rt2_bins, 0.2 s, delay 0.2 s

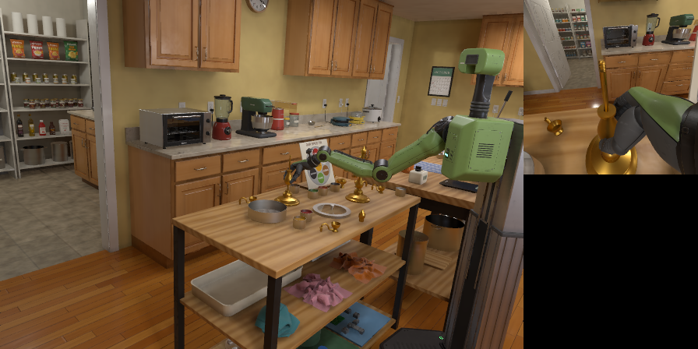R 744 -349 119, 51 28 -82, 48 -88 0, 36, tips 15 19 124, 24 70 125, 6 71 125, -10 43 56. Base. Camera 792 1514 640, 5 -96 -26, -100 -6 5

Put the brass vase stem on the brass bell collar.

0 128 128 120 128 128 129 199 128 128 128 128 128 128 128 128 128 128 128 128 128 128 128
